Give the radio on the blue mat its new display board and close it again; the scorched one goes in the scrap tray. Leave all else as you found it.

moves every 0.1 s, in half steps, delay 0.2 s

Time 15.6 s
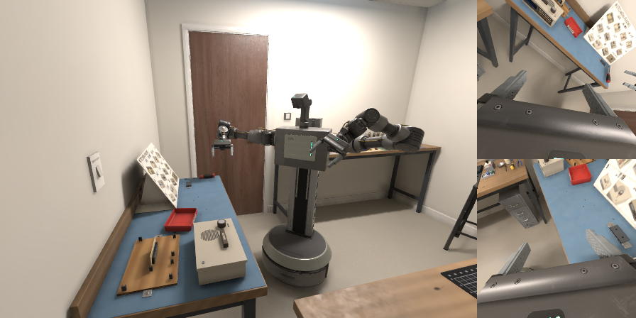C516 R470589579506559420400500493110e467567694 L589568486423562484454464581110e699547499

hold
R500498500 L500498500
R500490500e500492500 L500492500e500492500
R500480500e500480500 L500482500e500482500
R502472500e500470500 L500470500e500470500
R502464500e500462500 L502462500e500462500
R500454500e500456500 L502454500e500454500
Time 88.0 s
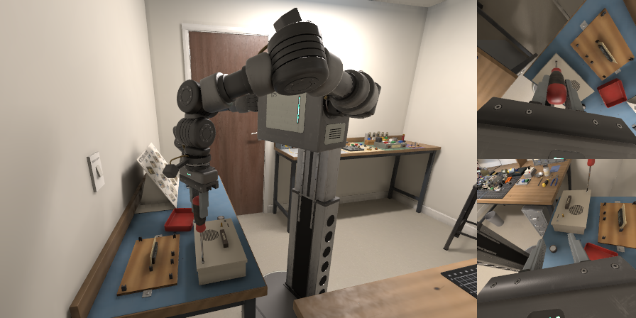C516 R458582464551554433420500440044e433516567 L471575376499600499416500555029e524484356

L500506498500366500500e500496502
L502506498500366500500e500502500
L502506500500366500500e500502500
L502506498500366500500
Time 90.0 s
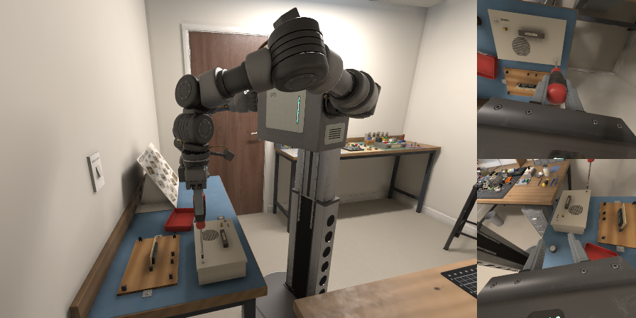C516 R458582463551554433420501440044e433516567 L471571375501600500513500401029e524482356

L503494524500564500500e495478514
L503500526500572500500e496492508
L505502524500572500500
L505500522502568500500
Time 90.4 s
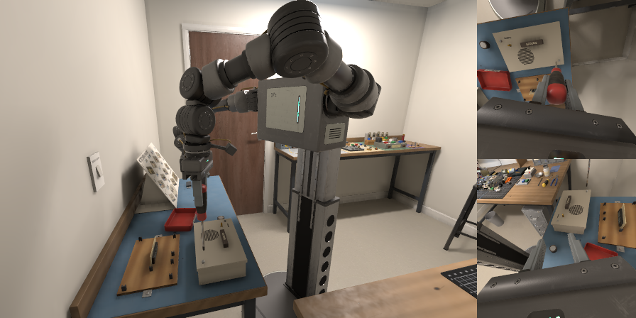C516 R458582464551554433420501440044e433516567 L471568379501600500480500402029e524475359

L507498528502578500500
L506498536502596500500
L506498540500608500500e491474524
L506500538500606500500e491472526
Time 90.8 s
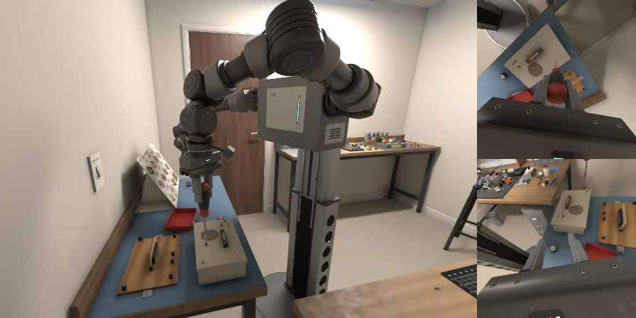C516 R458582463551554433420501440044e433516567 L472568384501600500434501425029e523474361

L507500532502592500500e493476522
L505500526502580500500
L505500522502570500500
L505500524500570502500
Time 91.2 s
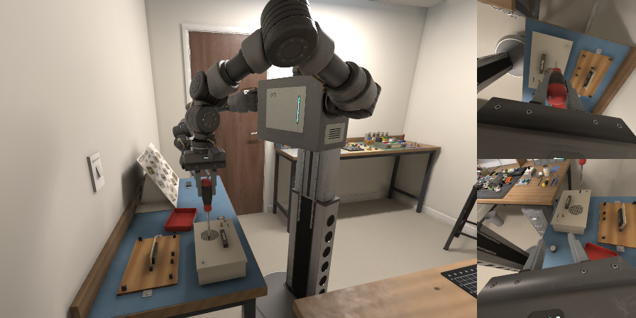C516 R458582464551554433420501440044e433516567 L474568392501600500401501489029e521469366

L505498528500576502500
L505498530502584500500e493480524
L507500528502578500500
L505500524502568500500
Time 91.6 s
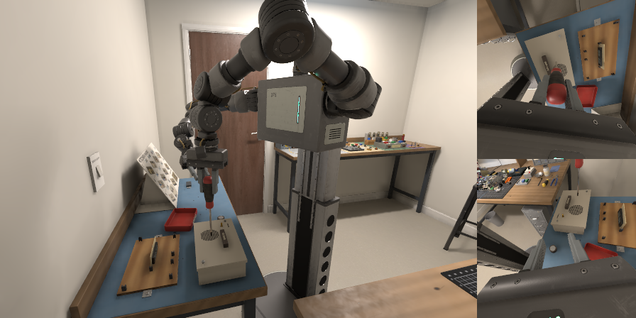C516 R458582463551554433420501440044e433516567 L474568396500600500406500533029e520467368

L505500524500570502500
L505500526500578500500
L507500530500582500500
L505498528502576500500e493482526
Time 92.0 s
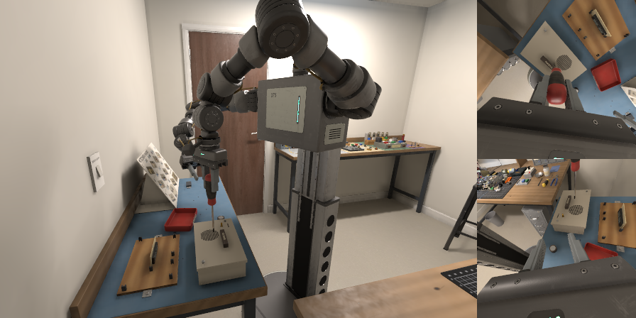C516 R458582463551554433420501440044e433516567 L475569402500600501439500579029e518463373

L503498520502550500500
hold
hold
L500500498500500502500
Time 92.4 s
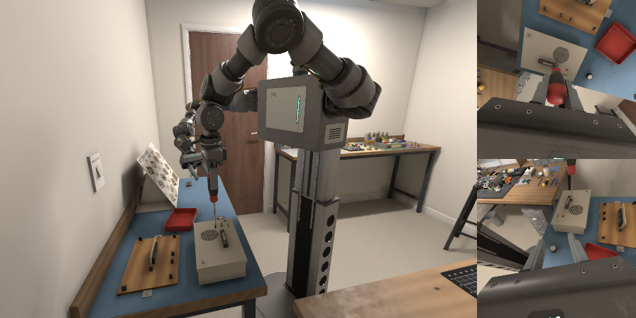C516 R458582464551554433420501440044e433516567 L476568406501600501471499596029e517461377

hold
hold
hold
L502498508500522500500e498510494
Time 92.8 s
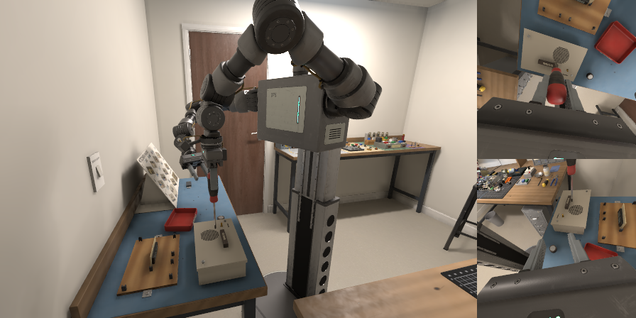C516 R458582463551554433420501440044e433516567 L476569406500600501471499596029e518461377

L503500516500546500500e496510498
L507500524500570500500e493500512
L507500528500582500500e491488526
L507498530500582500500e493484528
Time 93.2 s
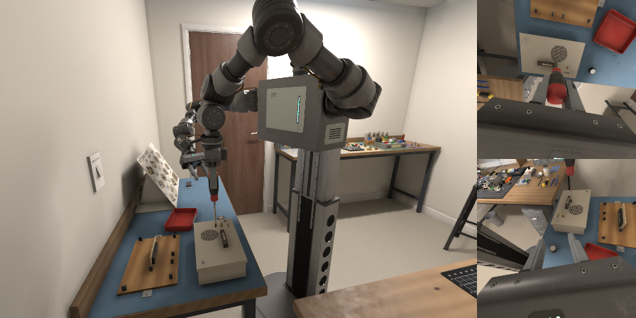C516 R458582463551554433420501440044e433516567 L476569409500600501497499600029e517462377

L505498528502574500500e493486526
L505500524502568500500
L505500524502572502500
L507500530502588502500e493496522
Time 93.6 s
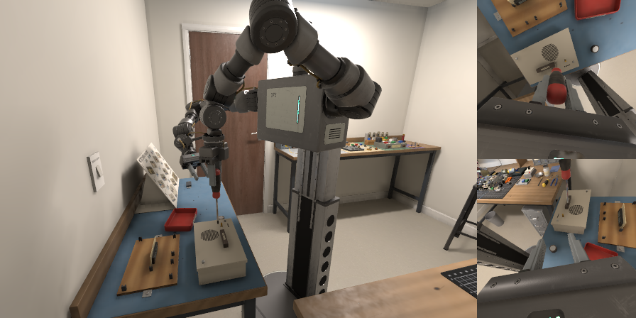C516 R458582464551554433420501440044e433516567 L477568414501600501548499588029e515459382

L506500536500604502500e491498524
L506500538500606500500
L506498536500598500500
L505498528502580500500
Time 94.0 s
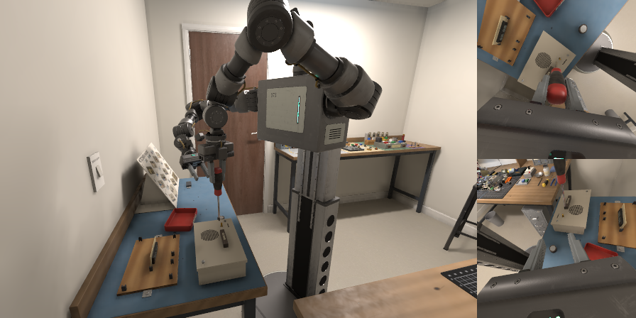C516 R458582463551554433420501440044e433516567 L479569421501600501591499541029e514458387

L505500524502568502500e494506508
L505506520502568502500e492510506
L505510520500574502500e489508514
L505512520500572500500e487514511
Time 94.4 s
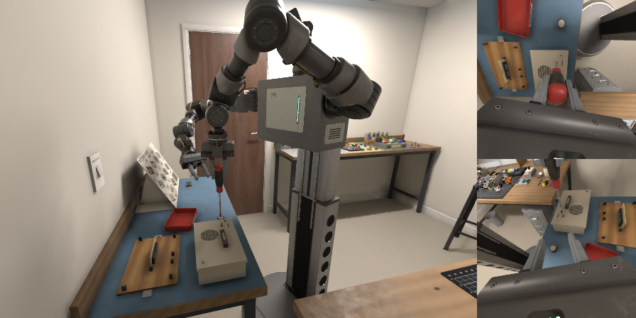C516 R458582463551554433420501440044e433516567 L479569426501600502600500491029e512458390

L505510522500564500500e490516506
L503508516500546500500
L502504508500530500500
L502502502500514500500
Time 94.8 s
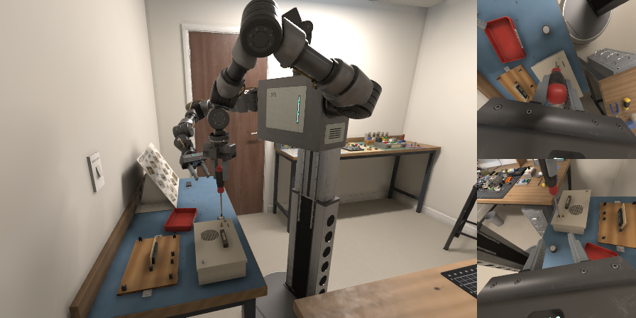C516 R458582464551554433420501440044e433516567 L480571430501600501588500453029e511460392

hold
hold
hold
hold
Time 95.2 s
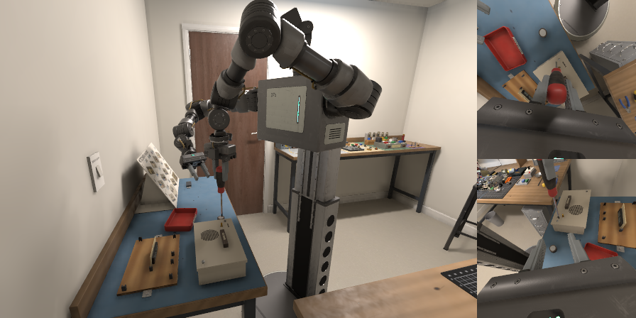C516 R458582463551554433420501440044e433516567 L480571430501600501583500445029e510460393

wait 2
L502500500500502500500
L504500500500506500500
L508502498500510500500
L510502498500512500500
L512502499500514500500
L512502499500514500500
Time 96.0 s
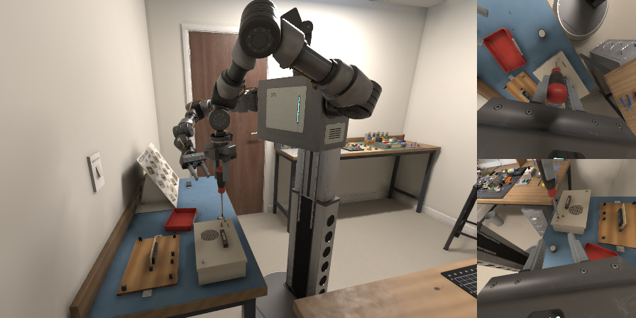C516 R458582463551554433420501440044e433516567 L481572430501600501581500441029e510460393

L510504498500510500500
L508506498500508500500
L504506500
L502508500
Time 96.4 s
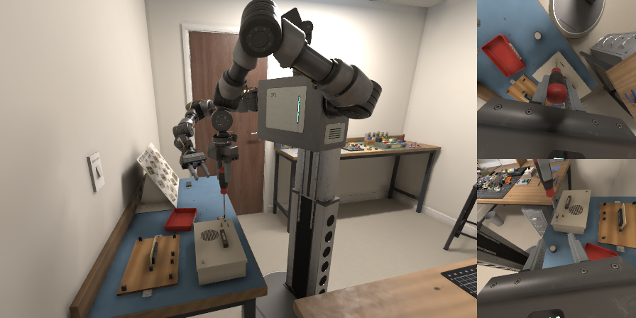C516 R458582463551554433420501440044e433516567 L483572430501600501576500435029e510460393

L500510500
L500510500
L500510500
L500512500500492502500e495524484
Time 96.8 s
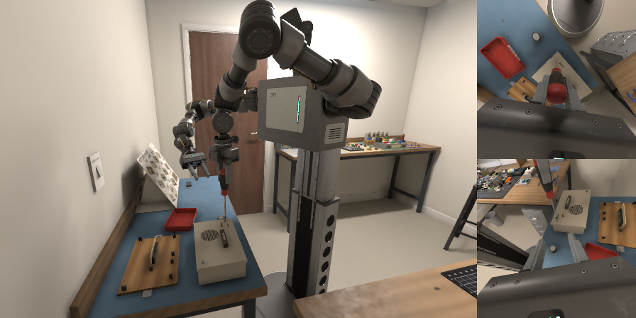C516 R458582463551554433420501440044e433516567 L483574430501600501575500433029e510461393

L500508500500450502500e495534472
L500504500500404500500
L500504498502374500500
L500504500502368500500
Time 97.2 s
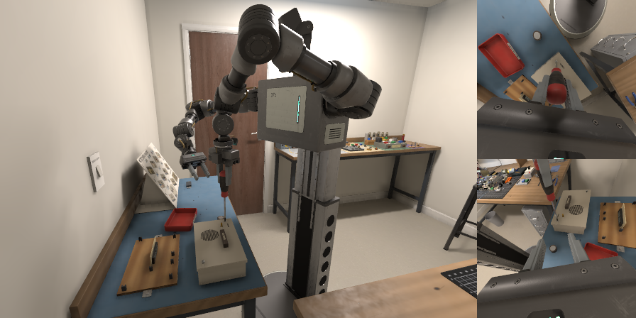C516 R458582464551554433420500440044e433516567 L483576430500600501586500450029e509466389

L500504500500366500500
L498502500500366500500e497522488
L498502500500368500500
L498502500500366500500
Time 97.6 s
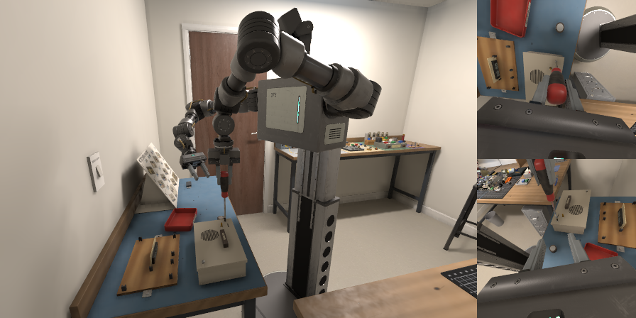C516 R458582463551554433420501440044e433516567 L483576430500600501597500525029e508470386

L500502500500368500500
L500502498502368500500e498522490
L500502498502368502500e500512494
L500502498500368500500
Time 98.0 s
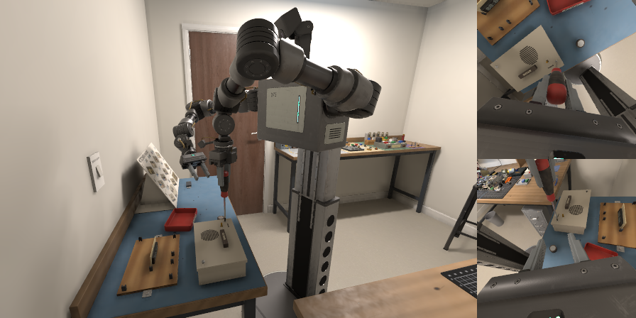C516 R458582463551554433420501440044e433516567 L483576430499600500531500595029e508475383

L498502500500370500500e496516500
L498502498500368500500
L500502498500366500500
L500502498500366502500e498522492
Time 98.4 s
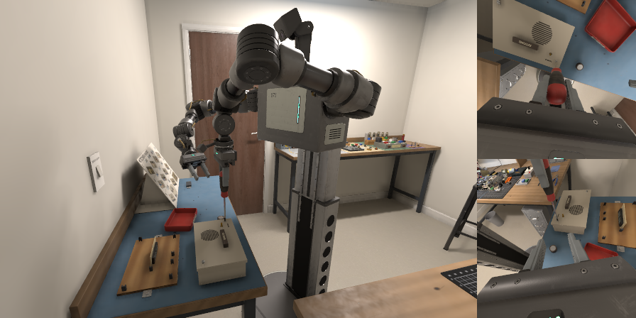C516 R458582463551554433420501440044e433516567 L483576430499600499446500584029e508478382

L500502498500368500500
L500502498500368500500e498514498
L500502498500366500500e500506496
L500502498500368500500e500492506
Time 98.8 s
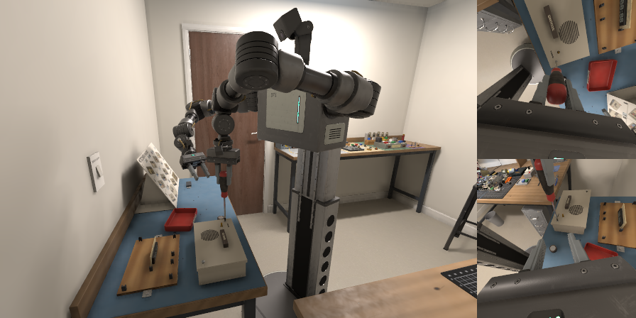C516 R458582463551554433420501440044e433516567 L483576430500600499402500521029e507481381

L502502498500370500500e500498504
L502502498498378500500
L502502498500418500500
L500502498500462500500
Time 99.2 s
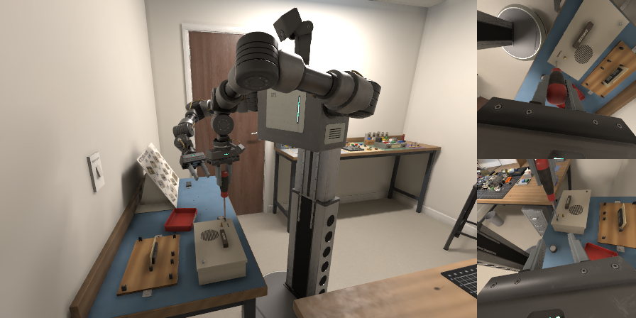C516 R458582463551554433420501440044e433516567 L483576430501600499423501436029e507481381

hold
hold
hold
L500494500498512500500
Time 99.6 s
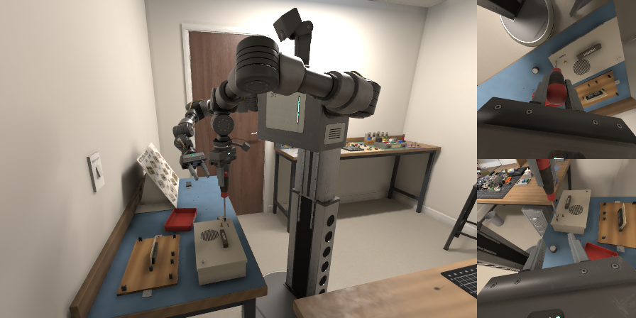C516 R458582463551554433420501440044e433516567 L483576430501600500452501413029e508483380

L500488500498530500500
L500488500500568500500e502474510
L500494502500606500500e502472510
L500498502500626500500
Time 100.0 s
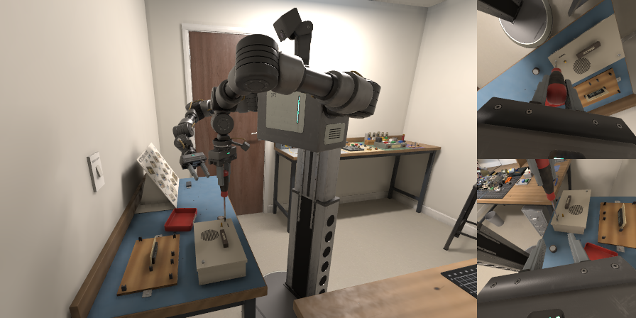C516 R458582463551554433420501440044e433516567 L483575430501600499445500417029e507482380

L500498500500632500500
L500498500500632500500e504472508
L500500500500632500500
L500500502500630500500
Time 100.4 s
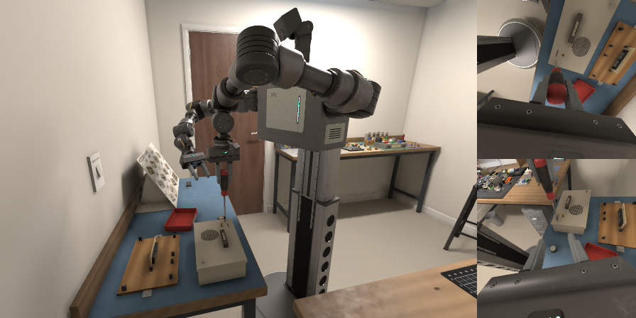C516 R458582463551554433420501440044e433516567 L483574430501600498402500479029e508477382

L500498502500632500500e504476510
L500498500500632500500
L500498500500632502500
L502500502502632500500e504478510
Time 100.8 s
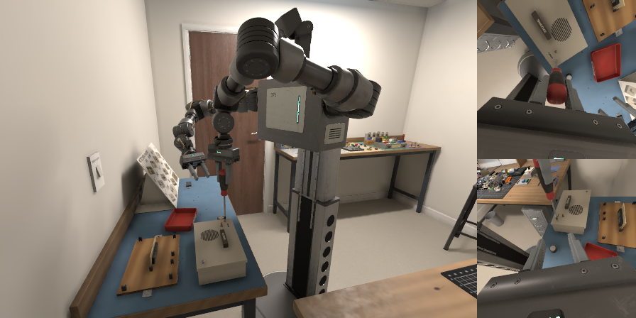C516 R458582463551554433420501440044e433516567 L483574430499600499430501572029e508471385

L502500500500632500500
L502500500500632500500
L502498502500632500500
L500498500500634500500e505476516
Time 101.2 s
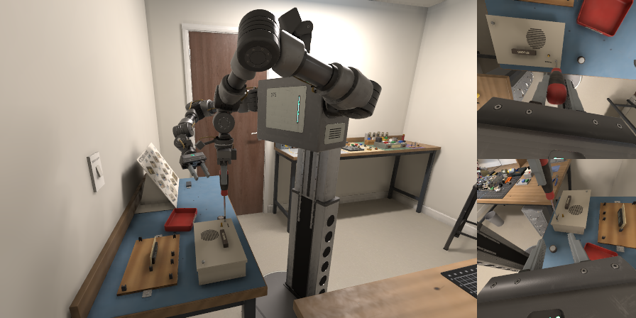C516 R458582463551554433420501440044e433516567 L483574430499600500501500600029e509468387

L500498500500634500500
L502500500500632500500
L502500500500632500500
L502500500500630500500e500494504
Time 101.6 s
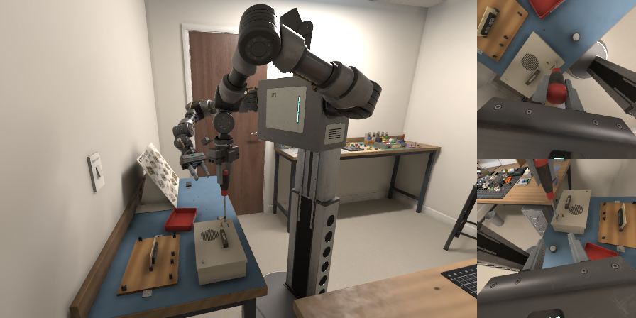C516 R458582463551554433420501440044e433516567 L483574430499600501579500561029e510464390

L502498498500632500500
L502498498500632500500e500498502
L500500498500624500500e498506500
L500508500
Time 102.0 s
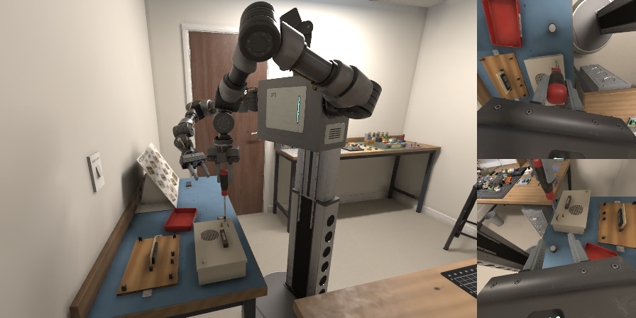C516 R458582463551554433420501440044e433516567 L483574431500600501597500478029e510462391

L500516500500510500500
L500514500500442500500
L500506502500396500500
L500506500502374500500
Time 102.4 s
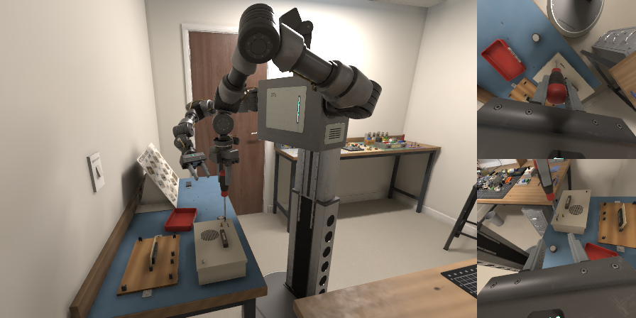C516 R458582463551554433420501440044e433516567 L483576430501600501574500432029e509464391

L500506500502368500500
L500506500502366500500e499524480
L500506500502366500500
L500506500502366500500
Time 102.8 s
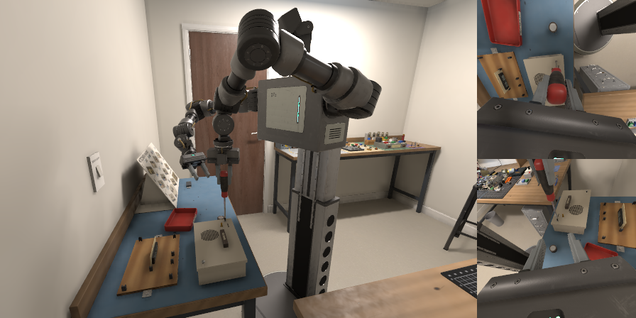C516 R458582463551554433420501440044e433516567 L483576430500600501600500502029e508468387

L500506500500368500500
L498506500502368500500e496524490
L500506500502366500500
L500506500502366502500
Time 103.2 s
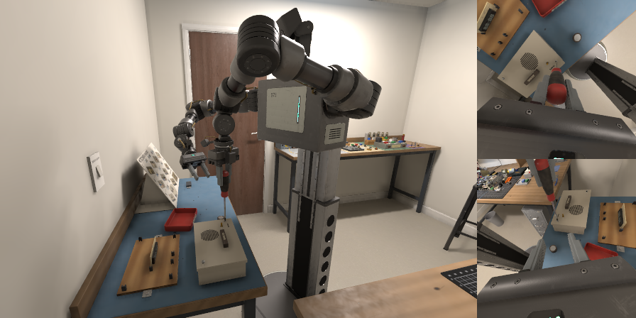C516 R458582463551554433420501440044e433516567 L483576430499600500552500586029e508473384

L500506500500368500500e496518498
L498506498502366500500
L498506498500366500500e498514494
L500506498500366500500
